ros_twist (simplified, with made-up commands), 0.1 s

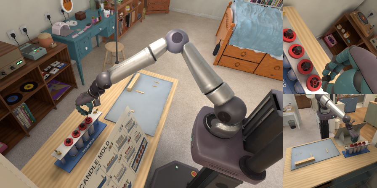R 689 102 199, -1 -3 -100, 91 41 -3, 8, tips 15 34 124, 24 57 125, 6 56 126, -9 40 63, -22 39 57. Base. Camera 279 539 891, 20 -69 -70, -93 -35 8

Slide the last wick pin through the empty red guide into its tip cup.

twist: {linear: {x: 0.001, y: 0.003, z: -0.071}, angular: {x: 0.00, y: 0.00, z: 0.00}}
gripper: {position: 0.004}
thumb: {thumb_x: 0.000, thumb_y: 0.000, thumb_z: 0.000}
index: {index_x: 0.000, index_y: 0.000, index_z: 0.000}
middle: {middle_x: 0.000, middle_y: 0.000, middle_z: 0.000}
ring: {ring_x: 0.000, ring_y: 0.000, ring_z: 0.000}
little: {little_x: 0.000, little_y: 0.000, little_z: 0.000}
cmd_vel: {linear: {x: 0.000, y: 0.000}, angular: {z: 0.00}}
